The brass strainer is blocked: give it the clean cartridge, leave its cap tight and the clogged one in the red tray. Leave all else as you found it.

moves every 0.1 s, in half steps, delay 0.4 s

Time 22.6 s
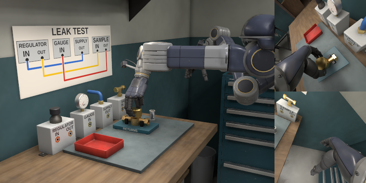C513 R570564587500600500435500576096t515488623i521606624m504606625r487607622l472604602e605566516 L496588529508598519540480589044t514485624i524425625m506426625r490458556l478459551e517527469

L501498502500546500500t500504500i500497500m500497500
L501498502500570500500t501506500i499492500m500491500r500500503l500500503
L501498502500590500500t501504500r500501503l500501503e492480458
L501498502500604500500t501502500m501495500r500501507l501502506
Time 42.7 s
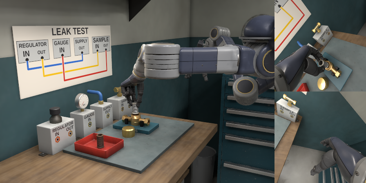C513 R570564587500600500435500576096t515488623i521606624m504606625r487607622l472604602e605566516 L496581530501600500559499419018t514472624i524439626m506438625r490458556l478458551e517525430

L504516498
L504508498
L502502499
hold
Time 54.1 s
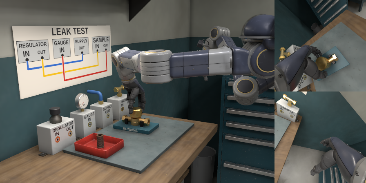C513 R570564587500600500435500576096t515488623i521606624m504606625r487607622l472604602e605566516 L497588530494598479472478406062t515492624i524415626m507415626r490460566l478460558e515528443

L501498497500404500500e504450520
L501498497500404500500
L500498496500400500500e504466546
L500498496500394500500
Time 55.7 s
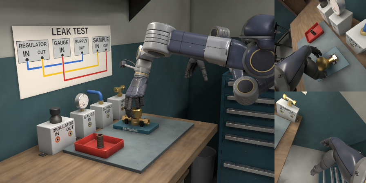C513 R570564587500600500435500576096t515488623i521606624m504606625r487607622l472604602e606566516 L496588529507598520532479592057t515489624i524417626m507417626r490460566l479460559e518515472

Li500505500m500506500
L502498499501506502500t501495499i500502499m500502499
L503498501501518502500t501486498i500504499m500504498r500499498l500500499
L501496502500536500500t501478497i499507499m499507498r500500497l500500497
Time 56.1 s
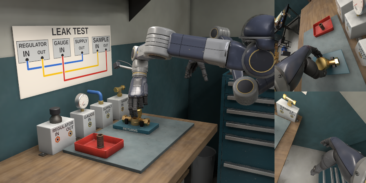C513 R570564587500600500435500576096t515488623i521606624m504606625r487607622l472604602e605566516 L497588529504598520516479596048t515487624i523423626m507424626r490460566l479460559e519516473

L498496501500558500500t501479497i499509499m499509498r500500497e498484484
L498498501500580500500t500479496i499511498m500511497r500500497l501500498
L498498501500600500500r500500497l501499498e493480457
L499498503502610499500r500500497l500499498
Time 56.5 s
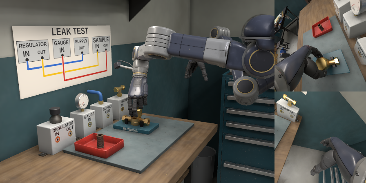C513 R570564587500600500435500576096t515488623i521606624m504606625r487607622l472604602e605566516 L497588529506598520525479594046t516486624i524424625m507425625r490460565l479460558e518515471

L500498504502614499500r500500497l500500498e493484440
L500498504502614499500r500499497l500500498
L502496506500614500500e494502433
L504496505502612499500r500499498l500499498e496510437
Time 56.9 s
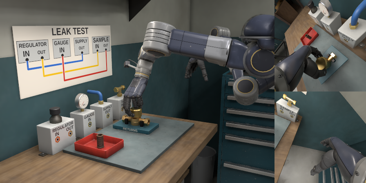C513 R570564587500600500435500576096t515488623i521606624m504606625r487607622l472604602e606566516 L496588529517598512578479559045t515485624i524425625m506425625r490460561l479460555e517511462

L506498504502606499500
L506498504502600499500e496530454
L508496503502598499500r499499499l500499499
L507496501502596499500
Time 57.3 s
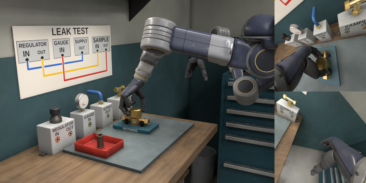C513 R570564587500600500435500576096t515488623i521606624m504606625r487607622l472604602e605566516 L496588530521598494595479479045t516485624i524425625m506425625r490459558l479459553e516511449

L507498501499594498500e495550493
L507498501499594498500t499480496r500498499
L509496501499598498500
L508496499499604498500e498562538
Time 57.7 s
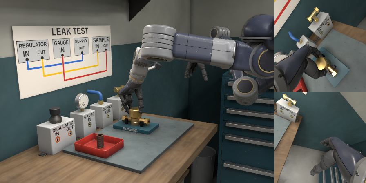C513 R570564587500600500435500576096t515488623i521606624m504606625r487607622l472604602e605566516 L496588530511598482554479419045t516485624i524425625m506425625r490459557l478458551e515519440

L507498497499608498500e500546552
L509498496499612498500e501520566
L509498494499614498500e503502576
L508498493499614498500e505490582
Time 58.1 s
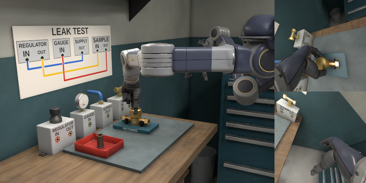C513 R570564587500600500435500576096t515488623i521606624m504606625r487607622l472604602e606566516 L496588531496598479486479403045t515485624i524425625m506425625r490457556l478458551e515530444

L506498493498614501500e511482580
L506498493499616503500e514484581
L504496494500610500500e517484569
L502498495500588500500
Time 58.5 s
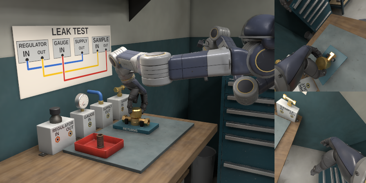C513 R570564587500600500435500576096t515488623i521606624m504606625r487607622l472604602e606566516 L497588530483598489418480447045t514484624i524425625m506425625r490457556l478458551e515532458

L502496495499564503500t501487498i499507499m500507498
L503496497499538503500t500497500i500502500m500502500
Lt500501500i500499500m500499500
L504496498500490500500t500502500i500497500m500498500
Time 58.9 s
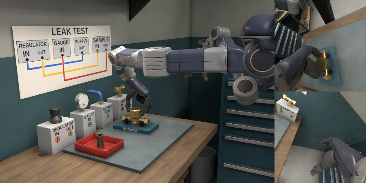C513 R570564587500600500435500576096t515488623i521606624m504606625r487607622l472604602e606566516 L497588530480598504404480517045t514485624i524425625m506425625r490457556l478458551e517529469

L504498500500470500500t500503500i500496500m500497500
L503500503500446500500t500504500i500494500m500494500r500501501l500500501e497508486
L504500505501422502500t501506500i500493500m500492500r500502504l500502504
L504498505501402502500t501503500l501503504e487510451
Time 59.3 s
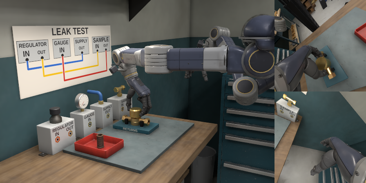C513 R570564587500600500435500576096t515488623i521606624m504606625r487607622l472604602e605566516 L497588529482598509413479545048t514487624i524424625m506423626r490457556l478458551e518528473

L502498504500390500500r500501506l500501503
L500498504500386500500l500500502e490506428
L500498504502384499500r500500504l500500502
L499496503502384499500e496494426
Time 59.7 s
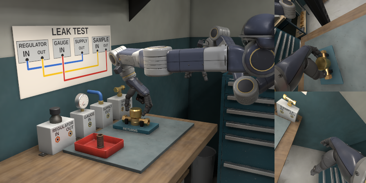C513 R570564587500600500435500576096t515488623i521606624m504606625r487607622l472604602e606566516 L497588530479598500402479500061t514492624i524416625m506416626r490458558l478459553e516530465

L499496503501386502500r500500502l500500502
L498498501501392502500
L498498501502398499500r500501501l501500502e503470460
L498498501502404499500r500501501
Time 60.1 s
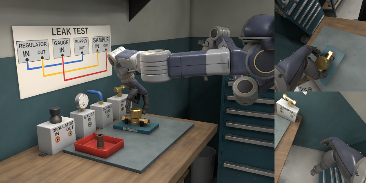C513 R570564587500600500435500576096t515488623i521606624m504606625r487607622l472604602e605566516 L497588530487598483437479425062t515492624i524415625m506415625r490459564l478460556e514531449

L499498498500406500500
L501498497500406500500l500501501e503450507
L499498498500406500500
L501498497500402500500e501476528
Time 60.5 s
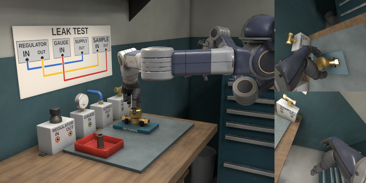C513 R570564587500600500435500576096t515488623i521606624m504606625r487607622l472604602e606566516 L496588530503598479510479403062t515492624i524415625m506414625r490460565l478460558e515524440

L500498496500394500500
L500498494500388500500
L502498495498386501500
L504498494498384501500e503504570
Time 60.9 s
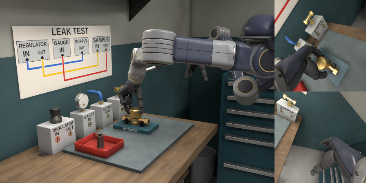C513 R570564587500600500435500576096t515488623i521606624m504606625r487607622l472604602e606566516 L496588530516598485571479433062t515492624i524415625m506414625r490460566l478461560e515516443

L505498496498384501500
L507498495500384500500e510504572
L509500494499384498500e513502568
L509498494499386498500t500495500i500505500m500504500e511516558
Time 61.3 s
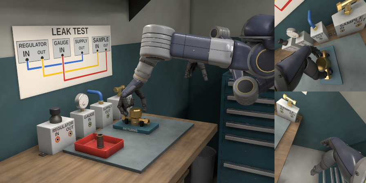C513 R570564587500600500435500576096t515488623i521606624m504606625r487607622l472604602e606566516 L496588529521598502597479509062t515492624i524415625m506414625r490460566l478461560e515515455

L510498498500406500500t500494500m500505500e508522542
L508500499498432501500i500505500m500505500
L506498498498462501500t500495500i500505500m500505500
L504498498t501500500i500505500m500505500
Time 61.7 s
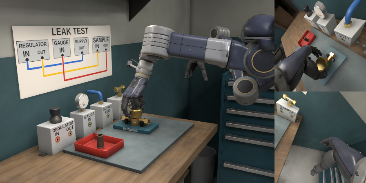C513 R570564587500600500435500576096t515488623i521606624m504606625r487607622l472604602e606566516 L496588529512598518555479581062t515492624i524415625m506415625r490460566l478461560e517516468

Li500505500m500505500
Li500505500m500505500
L502498499502502499500i499500500m500505500
L502498499502512499500m500502500
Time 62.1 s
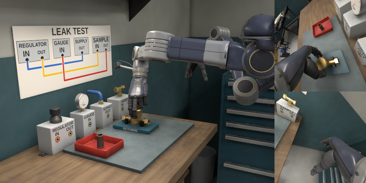C513 R570564587500600500435500576096t515488623i521606624m504606625r487607622l472604602e606566516 L497588529503598520516480597051t514488624i524422625m506421626r490460566l478461560e518519472

L501498502500526500500t501491500i499504500m500503499r500500499l501500499
L499498503500550500500t501483499i500508499m500506498r500500497l501500497
L498498501500572500500t501478497i499511498m500510497e496482474
L498498501500592500500t500480497r500500497l501500497
